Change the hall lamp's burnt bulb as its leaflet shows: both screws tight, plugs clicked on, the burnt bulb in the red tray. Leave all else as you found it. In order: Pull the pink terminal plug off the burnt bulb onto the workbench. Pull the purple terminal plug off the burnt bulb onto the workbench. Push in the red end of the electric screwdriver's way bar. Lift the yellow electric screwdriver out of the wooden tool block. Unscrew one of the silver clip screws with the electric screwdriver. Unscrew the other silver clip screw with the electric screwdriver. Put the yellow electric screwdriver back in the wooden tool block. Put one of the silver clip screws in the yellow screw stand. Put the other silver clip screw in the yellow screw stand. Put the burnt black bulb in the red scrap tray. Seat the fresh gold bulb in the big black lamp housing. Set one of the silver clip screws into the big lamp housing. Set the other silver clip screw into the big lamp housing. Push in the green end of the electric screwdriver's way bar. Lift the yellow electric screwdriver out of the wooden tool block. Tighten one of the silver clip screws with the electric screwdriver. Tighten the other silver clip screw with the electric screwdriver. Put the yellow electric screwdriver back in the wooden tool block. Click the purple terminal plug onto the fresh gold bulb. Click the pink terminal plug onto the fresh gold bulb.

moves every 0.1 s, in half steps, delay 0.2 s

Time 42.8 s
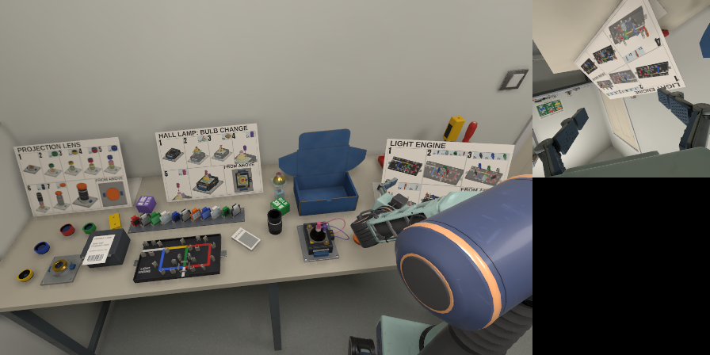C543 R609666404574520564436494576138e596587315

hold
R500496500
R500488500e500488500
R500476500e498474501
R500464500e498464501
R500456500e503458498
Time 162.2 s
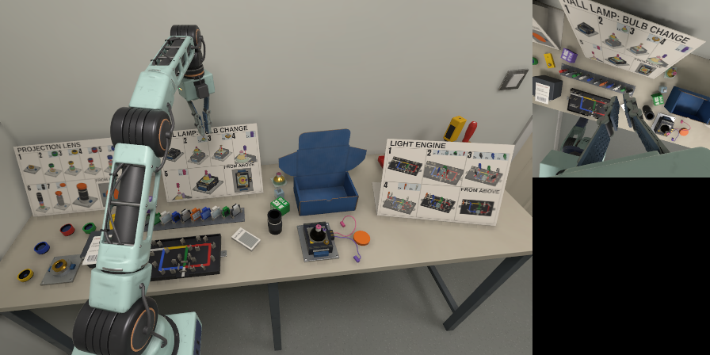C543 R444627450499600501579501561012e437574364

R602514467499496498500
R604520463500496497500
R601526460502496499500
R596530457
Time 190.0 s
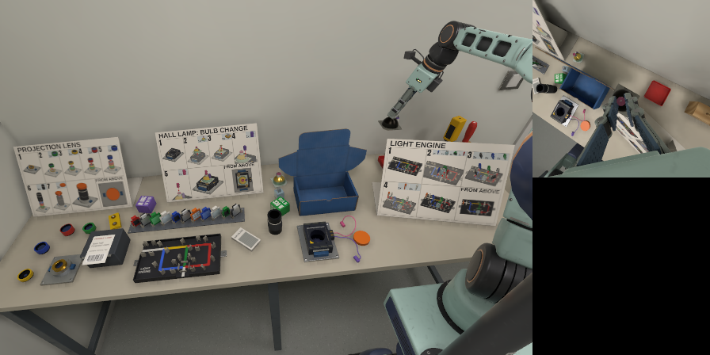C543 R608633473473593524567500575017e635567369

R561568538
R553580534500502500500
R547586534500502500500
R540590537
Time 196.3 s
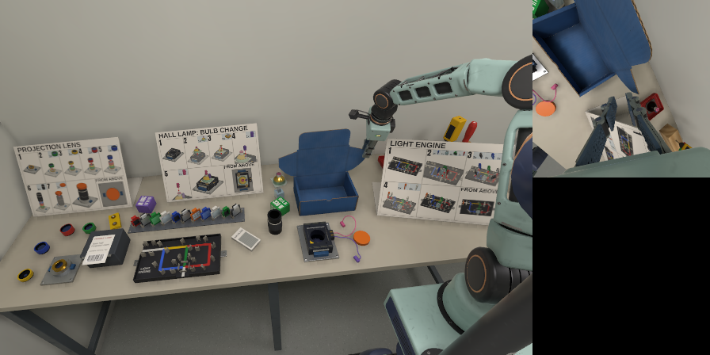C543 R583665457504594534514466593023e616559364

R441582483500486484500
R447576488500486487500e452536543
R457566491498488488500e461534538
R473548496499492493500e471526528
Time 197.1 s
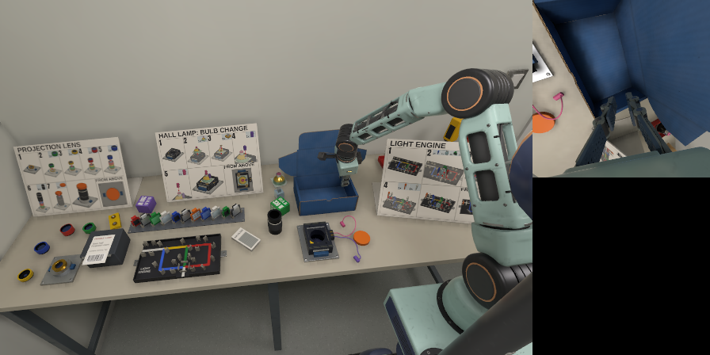C543 R565692451514592536491465593023e598569377

hold
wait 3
R501508504
R505520509
R508536514
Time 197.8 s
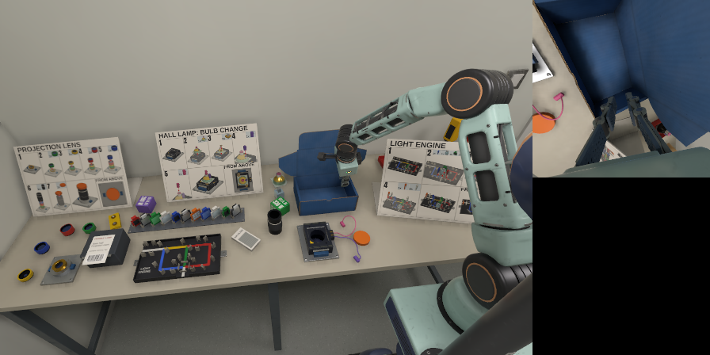C543 R565692451514592535491466593023e598569377

R511546517
R515546519500498500500
R519542518
R521530514
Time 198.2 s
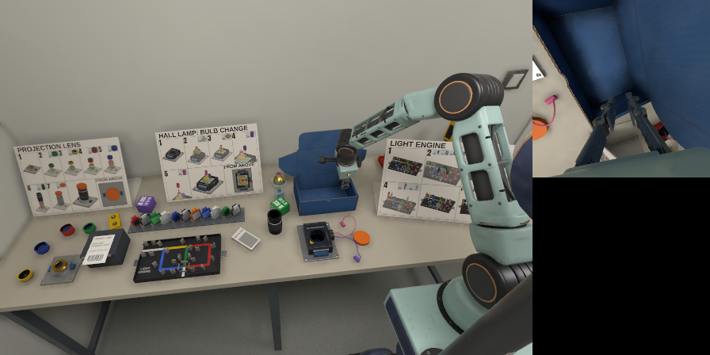C543 R566699454514592535491466594023e597573381

R523518507
R524506504
R525502503
R528500503
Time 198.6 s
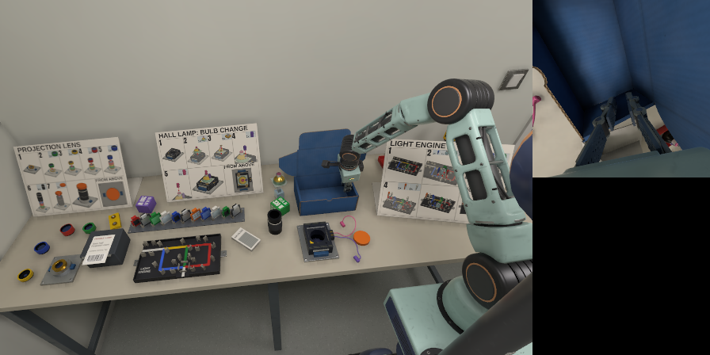C543 R571706457514593535491466594023e598577385

R528500503
R527500502
R524500501
R517500502
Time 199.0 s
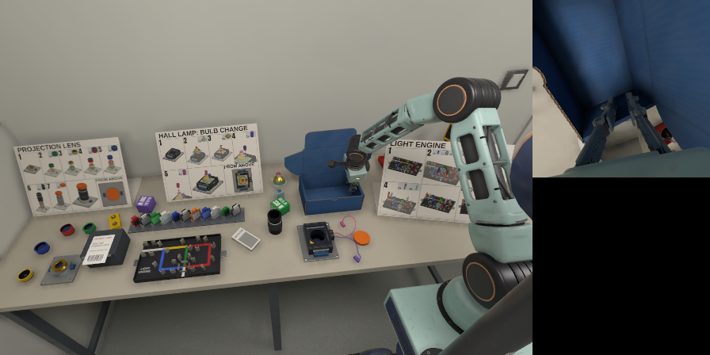C543 R576706458514592535491466593023e600577384

R511500501
hold
hold
hold
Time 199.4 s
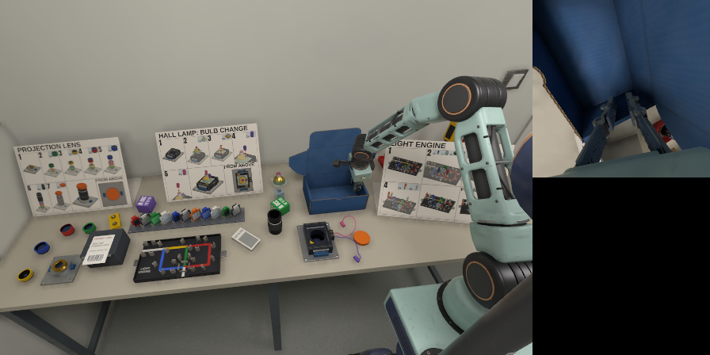C543 R580706458514593535491466593023e602576384

R493496498
R488488494
R480472488
R475454482500502500500
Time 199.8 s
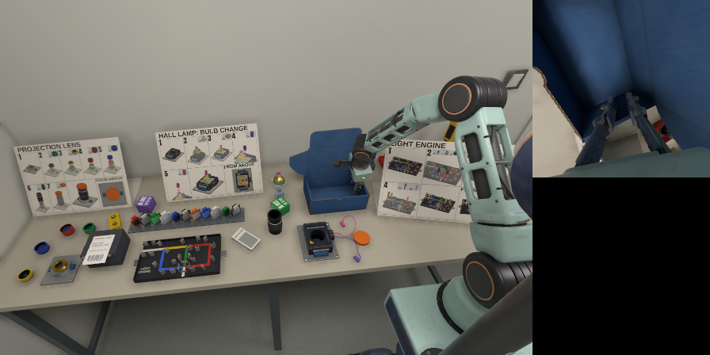C543 R580706458514593535491466593023e602576384

R479436476501506502500
R490424475502510503500
R511418478505518506500
R528418480506526508500
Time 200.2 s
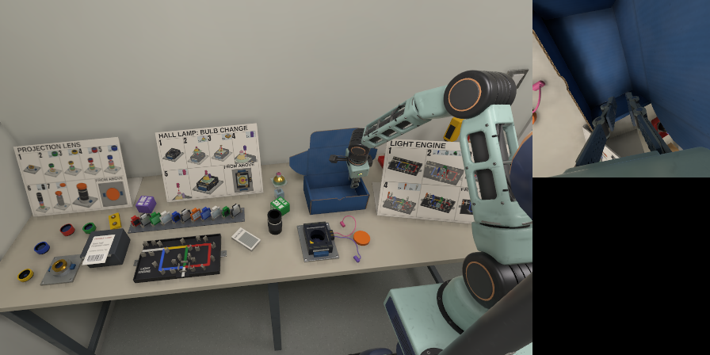C543 R576697454514592536493465593023e602570378

R542420485506530511500
R550420486507532512507
R560426485509534511500
R564434485509534511515
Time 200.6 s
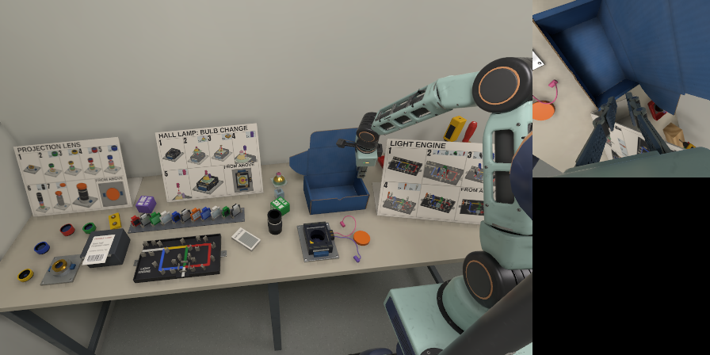C543 R581678450515591538512461591023e606559365

R570448482507534512500
R578458482507534512500
R585464478510534513500
R587472477510532513500
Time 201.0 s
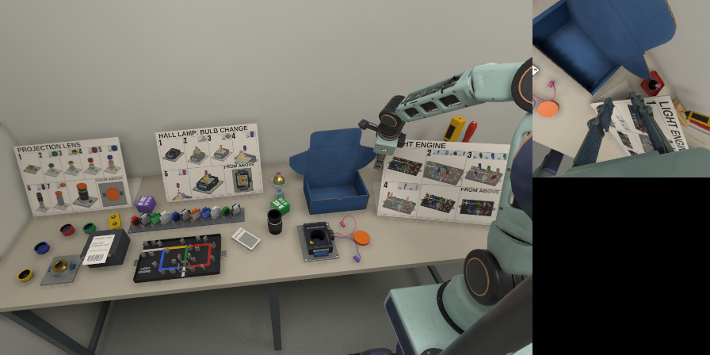C543 R595664446516590540538457582039e610552350

R591476476508534514500
R589480477507532512500
R581486479507528509500
R568490482507524509500
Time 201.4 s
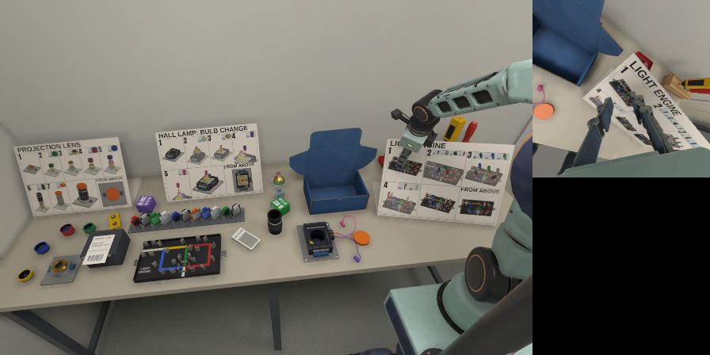C543 R614657441516589542562457566038e612548338

R548492487505518506500
R529494492502512503500
R513498497
R504500499500502500500
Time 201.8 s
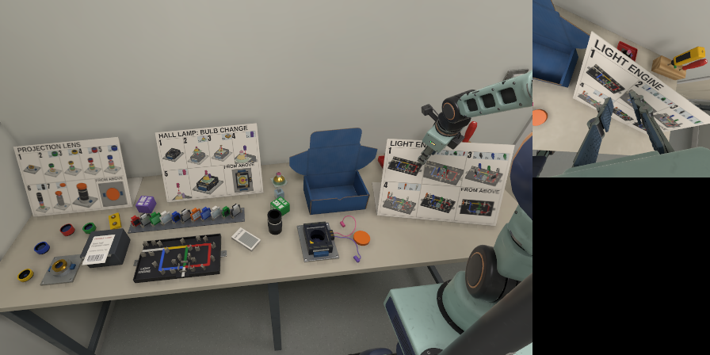C543 R629654438517588544576460551038e613546332

hold
hold
hold
B500501500
B500504500
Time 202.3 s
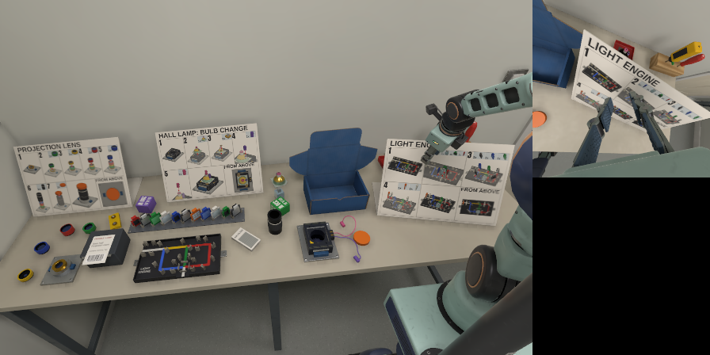C543 R631654437518588544577460549038e613546332

B500506500
B500508500
B500509500
B500511500
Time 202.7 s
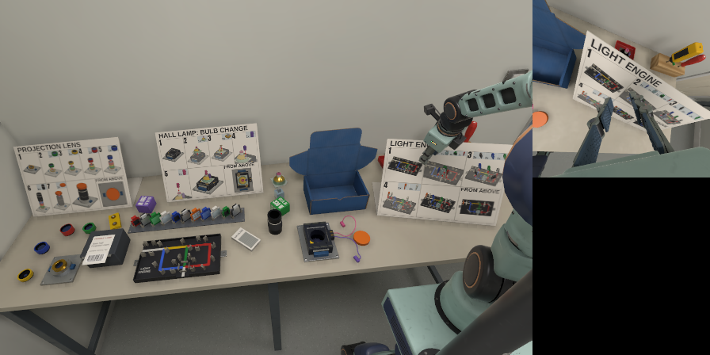C543 R629654437518588544577460549038e612546332

B500513500
B500515500
B500516499
B500518499
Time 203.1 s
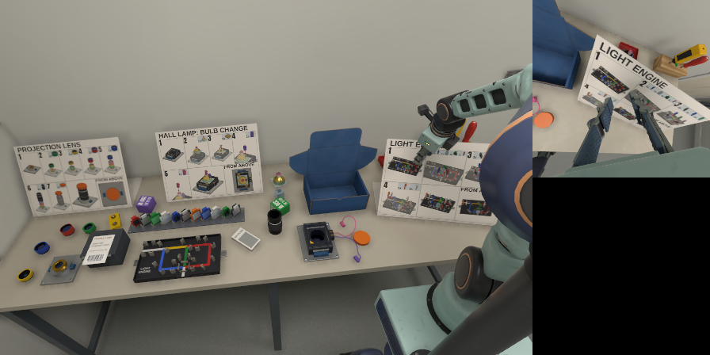C543 R624654436518588544577460549038e607546331

B500520500
B500522500
B500523500
B500525500
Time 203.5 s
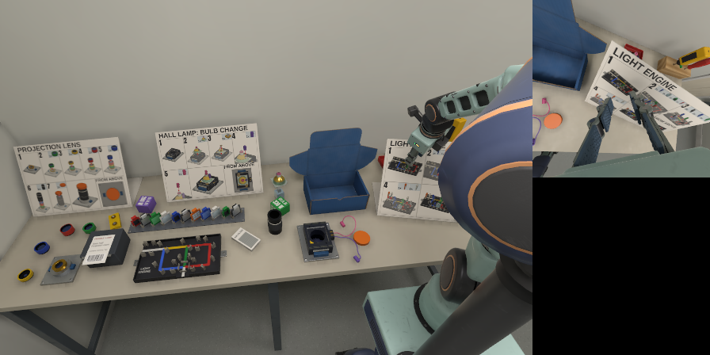C543 R616654436518588544577460549038e599546331

B500526500
B500528499
B500529499
B500530500
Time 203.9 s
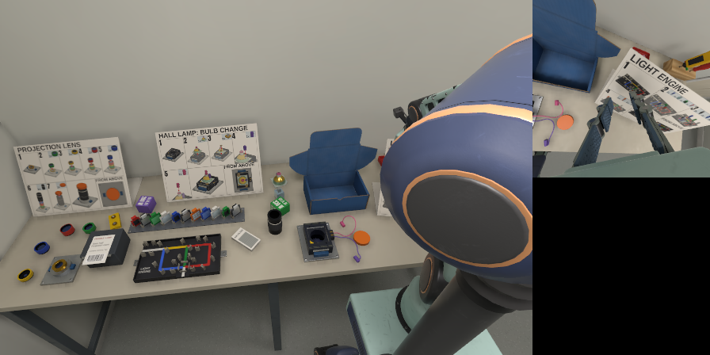C543 R605654435518588544577460549038e588546330

B500532500
B500533500
B501534499
B501535499
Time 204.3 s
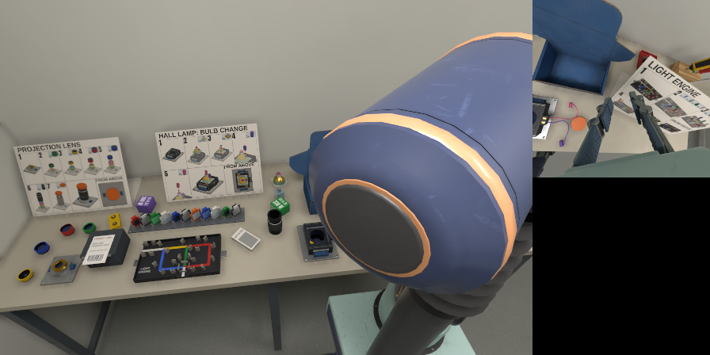C543 R591654433518588544577460549038e575546328

B500536500
B500536500
B500537500
B500538499
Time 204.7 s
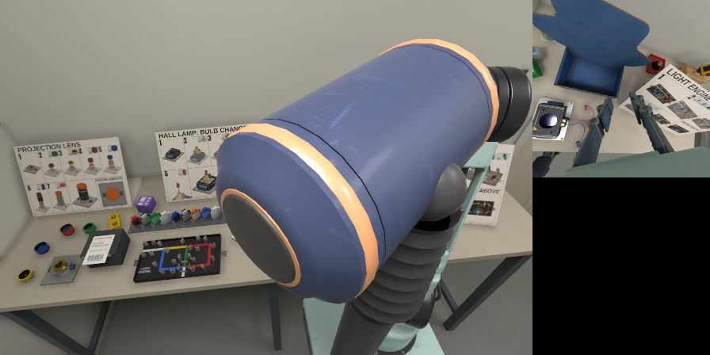C543 R576654432518588544577460549038e560546327

B500539499
B500539499
B500539500
B500540500
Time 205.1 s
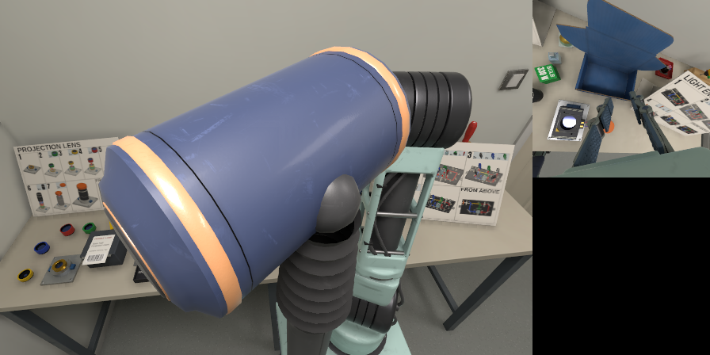C543 R559654430518588544578460549038e543546326

B500540500
B500540499
B500540499
B500540500
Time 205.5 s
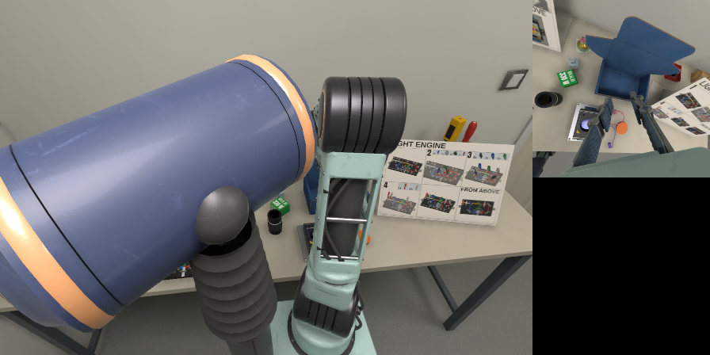C543 R542654429518588544578460549038e526546324

B500540500
B500540499
B500540499
B500540500
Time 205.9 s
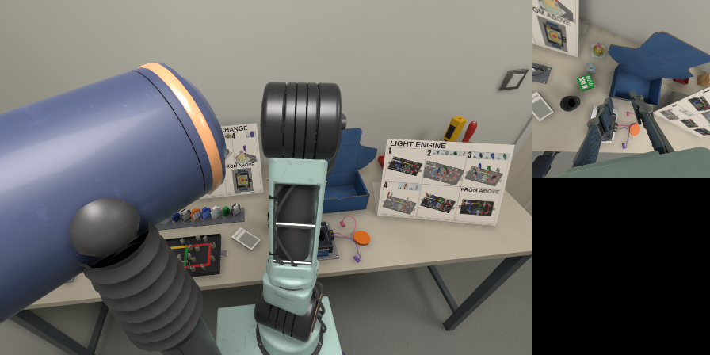C543 R524654427518588544578460548038e508546323

B500538500
B501538499
B501538499
R500500500 B500537500
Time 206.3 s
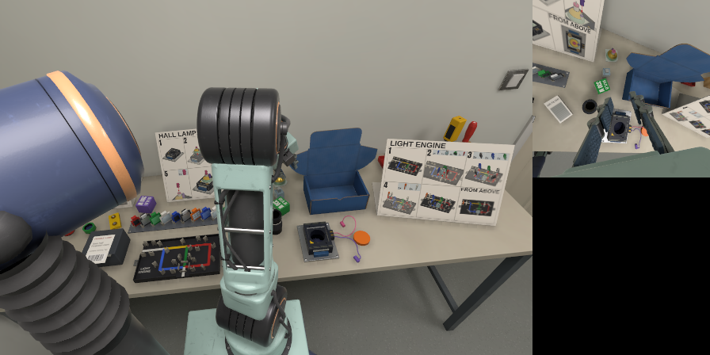C543 R507654426518588544578460548038e491546321

B500536500
B500535500
B500534499
B500533499
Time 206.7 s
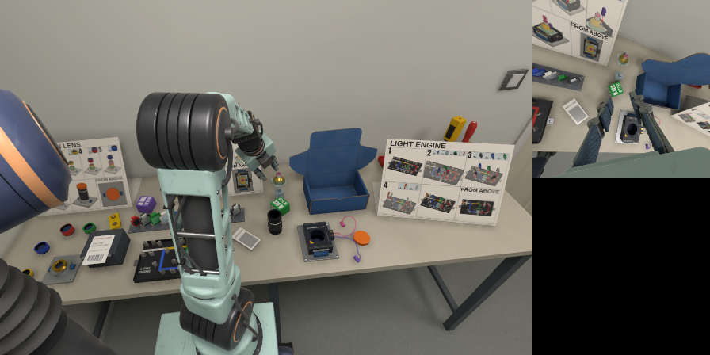C543 R491654424519588544578460548038e474546320

B500532500
B500530500
B500529500
B500528500
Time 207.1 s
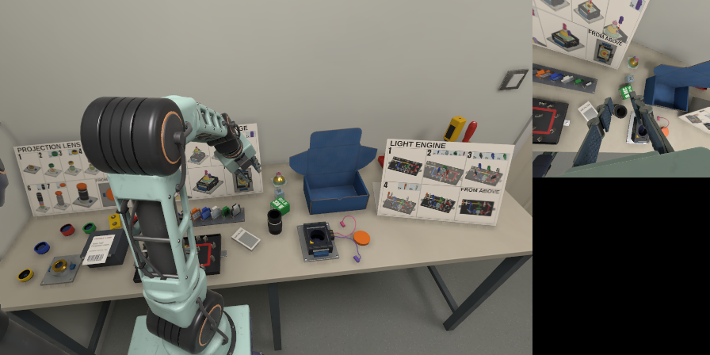C543 R477654423519588543578460548038e459546318

B500527499
B500525499
B500524500
B500521500
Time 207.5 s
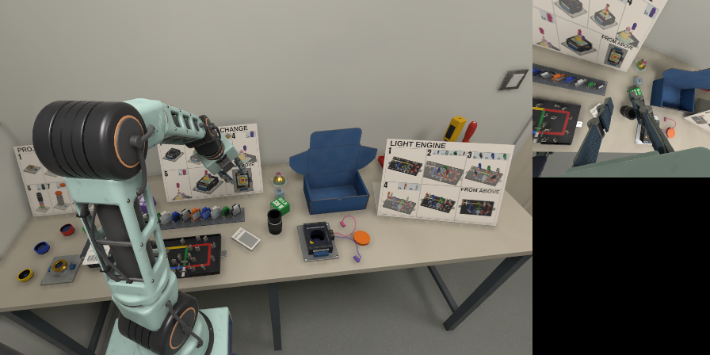C543 R465654422519588543578460548038e447546317

B500520500
R500500500 B500519500
B500517500
B500515500
